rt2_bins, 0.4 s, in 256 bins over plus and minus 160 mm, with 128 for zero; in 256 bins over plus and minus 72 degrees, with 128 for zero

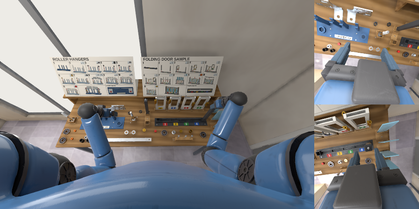R 504 -411 275, 34 0 -94, 1 -100 0, 46. L 437 320 294, 39 0 -92, 0 -100 0, 94. Base. Head 0 58. Camera 99 0 957, 53 0 -85, 0 -100 0

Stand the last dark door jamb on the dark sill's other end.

0 135 186 130 128 128 128 130 128 128 128 128 128 128 0 128 128 128 128 128
